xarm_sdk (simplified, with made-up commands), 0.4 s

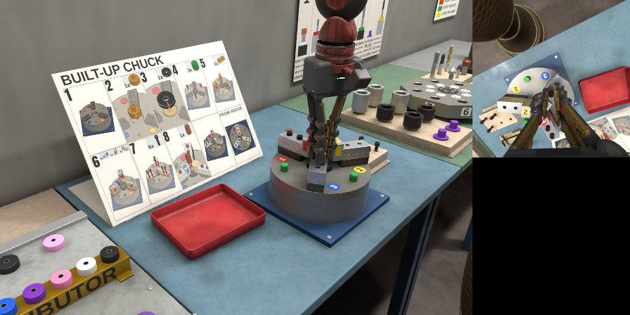R 408 272 153, 0 0 -100, 16 99 0, 11. Camera -93 780 507, 75 -47 -47, -53 -85 1
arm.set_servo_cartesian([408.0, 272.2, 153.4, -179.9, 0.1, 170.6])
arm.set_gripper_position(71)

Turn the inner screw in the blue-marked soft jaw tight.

arm.set_servo_cartesian([410.5, 276.5, 153.5, -180.0, -0.1, 131.0])
arm.set_gripper_position(168)
